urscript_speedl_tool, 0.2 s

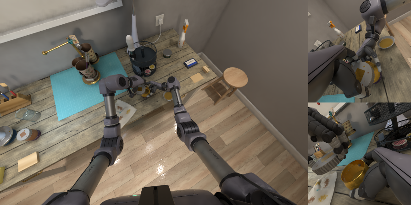R -66 695 356, -76 45 -47, -51 3 86, 65, tips 13 8 124, 24 87 125, 5 89 125, -12 43 55, -28 40 51. L -94 612 331, 0 100 0, -67 0 -74, 67, tips 15 -6 124, 24 -87 125, 5 -89 125, -12 -43 56, -28 -40 51. Base. Camera 754, 0 93 36, 100 0 0

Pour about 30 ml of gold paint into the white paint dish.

speedl(in_tool([-0.092, 0.018, -0.206, -0.47, 0.01, 0.24]), a=5) # right
rq_move(120) # right
set_thumb([0.000, 0.000, 0.000]) # right
set_index([0.000, 0.000, 0.000]) # right
set_middle([0.000, 0.000, 0.000]) # right
set_ring([0.000, 0.000, 0.000]) # right
set_little([0.000, 0.000, 0.000]) # right
speedl(in_tool([0.004, -0.002, -0.031, 0.00, 0.00, 0.00]), a=5) # left
rq_move(117) # left
set_thumb([0.000, 0.000, 0.000]) # left
set_index([0.000, 0.000, 0.000]) # left
set_middle([0.000, 0.000, 0.000]) # left
set_ring([0.000, 0.000, 0.000]) # left
set_little([0.000, 0.000, 0.000]) # left
set_base([0.000, 0.000, 0.00])
